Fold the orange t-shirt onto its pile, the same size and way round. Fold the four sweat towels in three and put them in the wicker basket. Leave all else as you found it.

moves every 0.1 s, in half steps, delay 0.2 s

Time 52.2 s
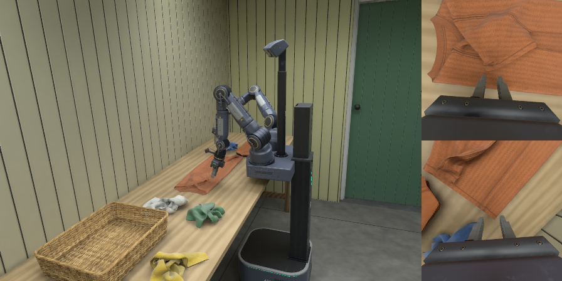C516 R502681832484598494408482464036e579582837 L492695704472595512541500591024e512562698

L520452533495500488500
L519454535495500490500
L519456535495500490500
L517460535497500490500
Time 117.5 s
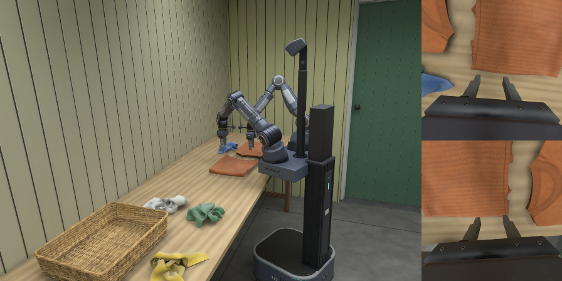C516 R563677780500600500540500591050e615561794 L513677802500600500459500409050e534578738

hold
R510520503500500500497 L507522508500500500497
R519544509500500500493 L511544517
R525562514 L514560523
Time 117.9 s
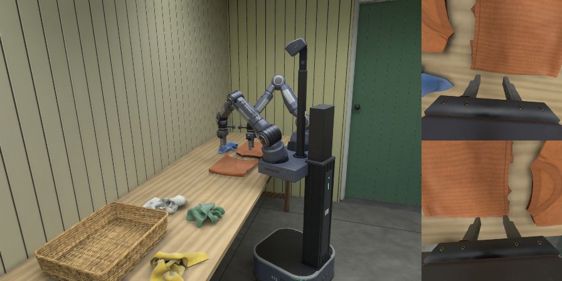C516 R562677780500600500540500592050e614561794 L512677802500600500459500409050e533578737

R525566516500500500489 L516564525500500502491
R527570516 L518568525
R527570516500500500497 L518568525
R525558514 L516558521
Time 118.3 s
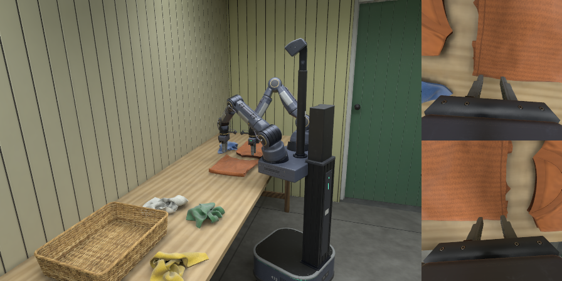C516 R567691783500600500540500591039e609565795 L515690807500600500459500409038e533586744

R519544511 L511544515
R510524505 L507524508
R504508500 L502506502502500500497
hold
